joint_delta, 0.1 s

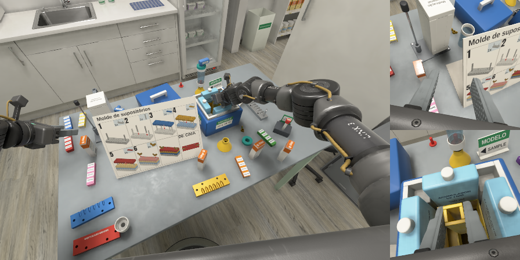R joints 74 18 -109 48 -17 -8 -77, 805 -187 153, 69 24 -69, 33 -94 0, 25. L joints 65 76 -71 122 -47 -21 -77, 530 385 304, 62 -25 -74, -37 -93 0, 47. Torso joints 881. Base. Head -6 52. Camera 125 -7 770, 61 -6 -79, -10 -99 0

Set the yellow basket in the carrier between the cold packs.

R499500500502501498500510 B500500500 E501500
